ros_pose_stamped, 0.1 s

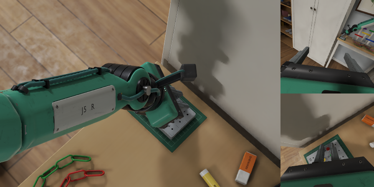R 481 -709 37, 54 -22 -81, -38 -92 -1, 18. L 455 74 154, 37 -92 -15, -91 -39 13, 110. Camera 154 -887 886, 31 26 -91, 70 -71 3
right_pose: {position: {x: 0.4815, y: -0.7092, z: 0.0372}, orientation: {x: 0.934, y: -0.187, z: 0.299, w: 0.057}}
right_gripper: {position: 0.0179}
left_pose: {position: {x: 0.4549, y: 0.0744, z: 0.1542}, orientation: {x: 0.654, y: -0.384, z: 0.516, w: 0.399}}
left_gripper: {position: 0.1100}

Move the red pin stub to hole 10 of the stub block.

right_pose: {position: {x: 0.4814, y: -0.7093, z: 0.0342}, orientation: {x: 0.934, y: -0.187, z: 0.299, w: 0.057}}
left_pose: {position: {x: 0.4549, y: 0.0741, z: 0.1543}, orientation: {x: 0.653, y: -0.384, z: 0.516, w: 0.399}}
